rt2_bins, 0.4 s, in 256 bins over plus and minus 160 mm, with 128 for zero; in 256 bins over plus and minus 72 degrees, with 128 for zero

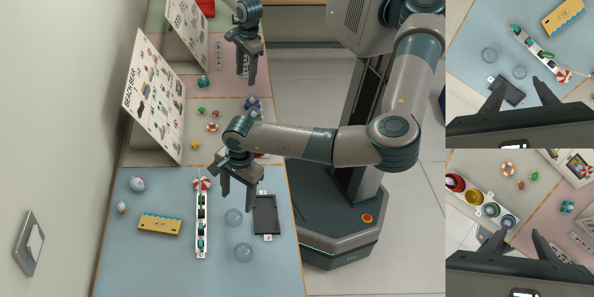R 391 -148 119, 0 0 -100, 17 -98 0, 68. L 620 338 90, -1 -1 -100, 50 -87 0, 72. Base. Camera 928 1011 1061, -25 -65 -72, -93 36 1

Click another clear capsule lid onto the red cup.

0 140 65 180 128 128 100 119 131 128 117 128 128 125 111 128 128 128
